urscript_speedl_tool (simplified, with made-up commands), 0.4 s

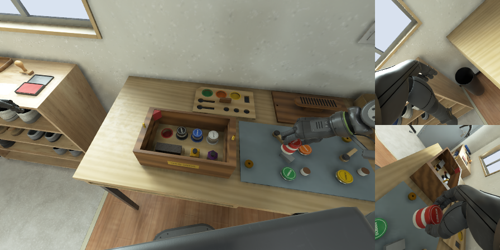R 334 455 261, 4 98 18, -98 1 17, 33, tips 13 17 104, 20 63 105, 6 62 105, -8 35 47, -19 35 43. L -540 404 299, 0 100 0, -11 0 -99, 81, tips 13 10 103, 18 -89 104, 3 -90 105, -11 -90 102, -24 -88 86. Base. Head -9 54. Camera 1495, 0 81 58, 100 0 0

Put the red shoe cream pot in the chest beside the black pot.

right: speedl(in_tool([-0.052, 0.230, -0.049, -0.10, 0.00, -0.50]), a=5)
right: rq_move(197)
right: set_thumb([0.000, 0.000, 0.000])
right: set_index([0.000, 0.000, 0.000])
right: set_middle([0.000, 0.000, 0.000])
right: set_ring([0.000, 0.000, 0.000])
right: set_little([0.000, 0.000, 0.000])
left: speedl(in_tool([0.000, 0.000, 0.000, 0.00, 0.00, 0.00]), a=5)
left: rq_move(0)
left: set_thumb([0.000, 0.000, 0.000])
left: set_index([0.000, 0.000, 0.000])
left: set_middle([0.000, 0.000, 0.000])
left: set_ring([0.000, 0.000, 0.000])
left: set_little([0.000, 0.000, 0.000])
set_base([0.000, 0.000, 0.000])
set_head([0.00, 0.00])
